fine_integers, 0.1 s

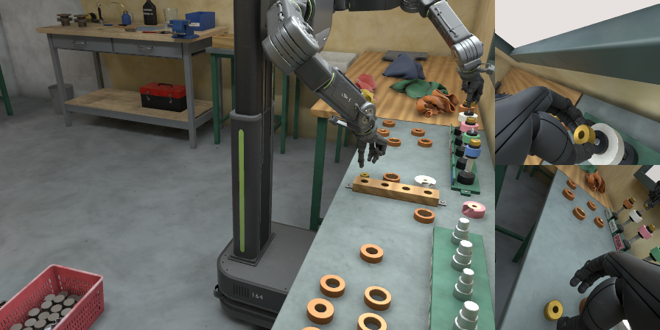R 339 -220 55, 0 0 -100, 43 90 0, 39, tips 12 13 105, 20 65 106, 5 65 105, -8 34 55, -18 32 50. L 610 145 161, 0 0 -100, -43 -90 0, 19, tips 13 -24 104, 20 -55 105, 5 -55 105, -8 -35 47, -18 -35 42. Base. Camera 442 -1351 563, -35 83 -43, 92 39 0
33867,-22003,5471,6840,30614,-42,3889,1210,1341,10462,2047,6474,10557,512,6507,10541,-802,3350,5531,-1792,3231,4979,61021,14542,16143,30598,-6931,-20,1861,1291,-2392,10390,1965,-5538,10487,540,-5488,10470,-834,-3505,4695,-1846,-3537,4241,0,0,0

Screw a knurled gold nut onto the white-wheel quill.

33873,-21987,5485,6841,30611,-48,3911,1211,1330,10455,2097,6488,10516,551,6565,10534,-807,3397,5506,-1774,3233,4982,61018,14615,14958,30596,-6935,-10,409,1487,-3974,9887,1888,-4640,10214,523,-4916,10272,-849,-3431,4777,-1815,-3542,4226,11,2,-1
